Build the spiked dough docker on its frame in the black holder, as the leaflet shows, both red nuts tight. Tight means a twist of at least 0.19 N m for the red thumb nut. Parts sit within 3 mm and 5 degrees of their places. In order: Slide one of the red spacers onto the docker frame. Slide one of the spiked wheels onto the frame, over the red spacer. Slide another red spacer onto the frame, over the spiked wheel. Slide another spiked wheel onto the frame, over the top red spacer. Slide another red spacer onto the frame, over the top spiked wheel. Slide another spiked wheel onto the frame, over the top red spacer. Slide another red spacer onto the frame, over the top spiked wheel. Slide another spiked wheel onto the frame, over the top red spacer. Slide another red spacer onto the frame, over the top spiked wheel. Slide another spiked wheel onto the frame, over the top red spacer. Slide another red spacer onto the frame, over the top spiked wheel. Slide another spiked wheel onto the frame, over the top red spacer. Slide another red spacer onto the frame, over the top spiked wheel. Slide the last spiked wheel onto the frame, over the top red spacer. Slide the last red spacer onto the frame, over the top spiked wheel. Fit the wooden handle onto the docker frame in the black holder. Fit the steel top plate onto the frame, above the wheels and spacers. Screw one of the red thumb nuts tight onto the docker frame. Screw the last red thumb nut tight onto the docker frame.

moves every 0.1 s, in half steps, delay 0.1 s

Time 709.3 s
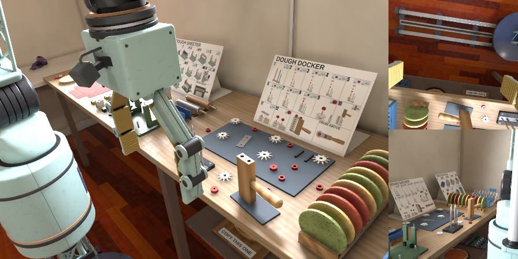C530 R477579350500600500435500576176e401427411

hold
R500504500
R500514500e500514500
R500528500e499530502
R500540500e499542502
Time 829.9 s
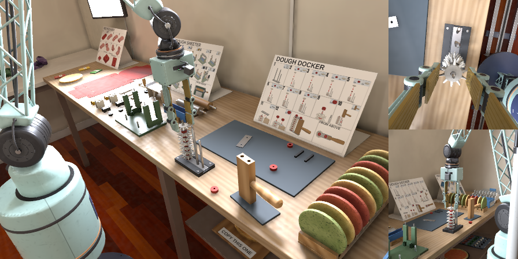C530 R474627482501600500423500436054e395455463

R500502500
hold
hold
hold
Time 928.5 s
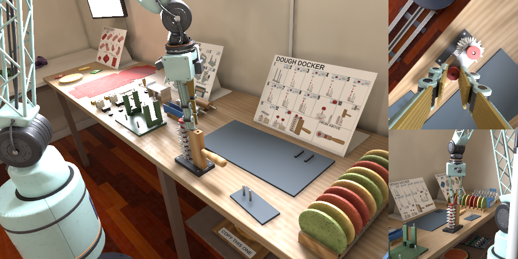C530 R483621471500600499534501594023e397456459

R500502500498582499500
R500502500501582498500
R500502500500582500500
R500502500500582500500
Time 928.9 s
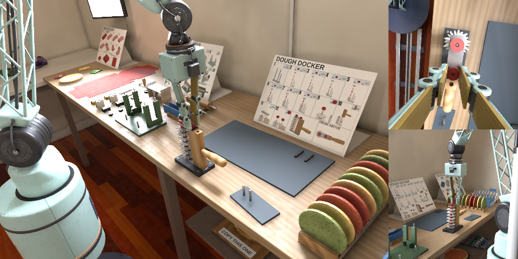C530 R483621471500600499582501557023e397456459

R500500500498582499500
R500500500498582499500
R500500500499582497500
R500500500501582498500
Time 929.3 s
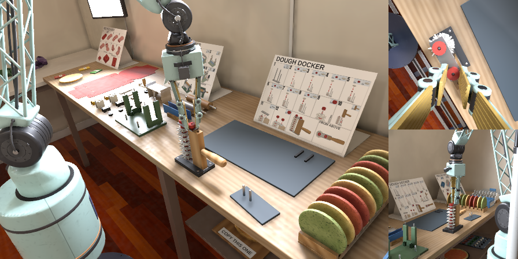C530 R483621471499600499600501499023e398456459

R500500500501582498500
R500500500498582499500
R500500500498582499500
R500500500499584497500
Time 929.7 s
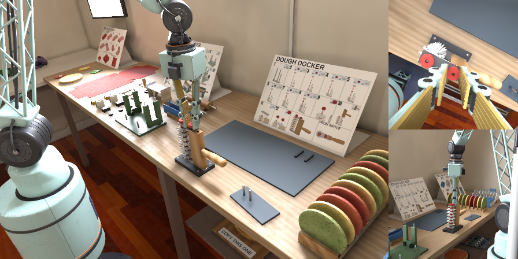C530 R483621471499600499581500441023e398456459

R500500500499578497500
R500500500499556497500
R500500500498534499510
R500500500498516499508
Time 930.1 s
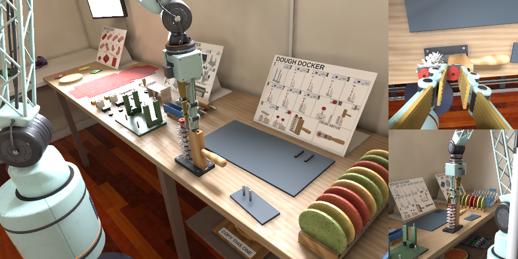C530 R483621471500600500543500410023e397456459

hold
hold
hold
hold
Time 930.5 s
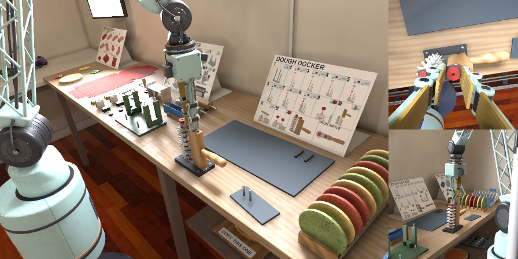C530 R483621471500600499539499408032e397456459

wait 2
R500500500500466500500
R500500500502432501500
R500500500502418501500
R500500500500418500500
